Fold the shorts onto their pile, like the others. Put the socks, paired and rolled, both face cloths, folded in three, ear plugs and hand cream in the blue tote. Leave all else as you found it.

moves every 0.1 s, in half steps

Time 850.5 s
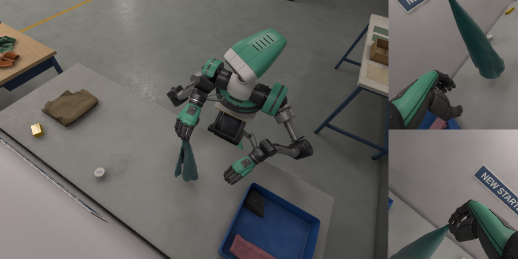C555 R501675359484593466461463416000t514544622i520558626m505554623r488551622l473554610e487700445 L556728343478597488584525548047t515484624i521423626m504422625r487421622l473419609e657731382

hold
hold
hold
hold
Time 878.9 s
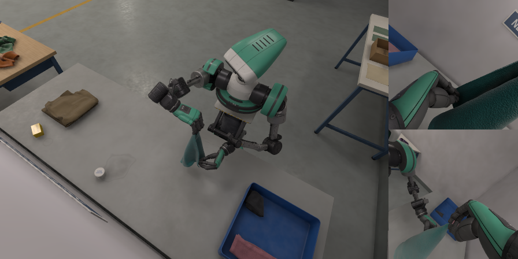C555 R510677374524597490591474467000t517544622i521558626m505553623r488551622l473554610e489687446 L519739364402521496496500600000t514459626i522451625m504452626r487453622l473451609e638770410

Lt502478492i498511496m500505497
hold
Lm501505497
hold
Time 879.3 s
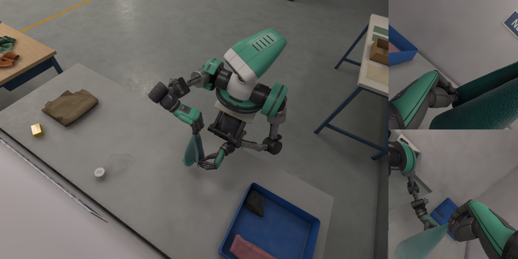C555 R510677374524597490591474467000t517544622i521558626m505553623r488551622l473554610e489687446 L519739364402521496496500600000t513457625i521451625m503452625r487453622l473451609e638770410

hold
hold
hold
hold
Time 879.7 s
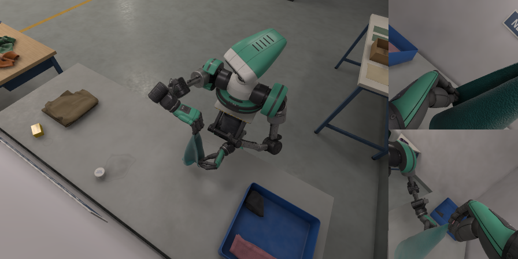C555 R510677374524597490591474467000t517544622i521558626m505553623r488551622l473554610e489687446 L519739364402521496496500600000t513457625i521451625m504452626r487453622l473451609e638770410

hold
hold
hold
hold
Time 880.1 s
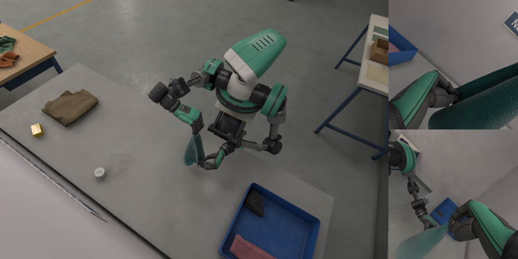C555 R510677374524597490591474467000t517544622i521558626m505553623r488551622l473554610e489687446 L519739364402521496496500600000t513457625i521451625m504452626r487453622l473451609e638770410

hold
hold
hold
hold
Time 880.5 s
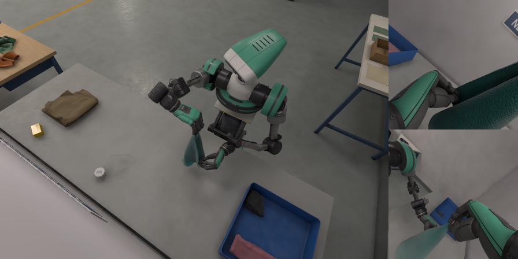C555 R510677374524597490591474467000t517544622i521558626m505553623r488551622l473554610e489687446 L519739364402521496496500600000t513457625i521451625m504452626r487453622l473451609e638770410

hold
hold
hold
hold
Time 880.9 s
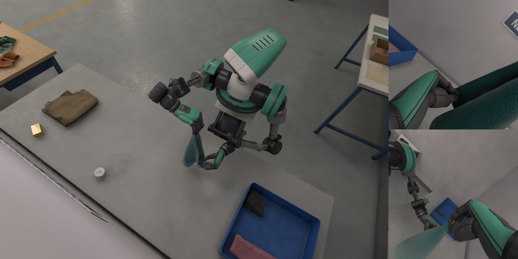C555 R510677374524597490591474467000t517544622i521558626m505553623r488551622l473554610e489687446 L519739364402521496496500600000t513457625i521451625m504452626r487453622l473451609e638770410

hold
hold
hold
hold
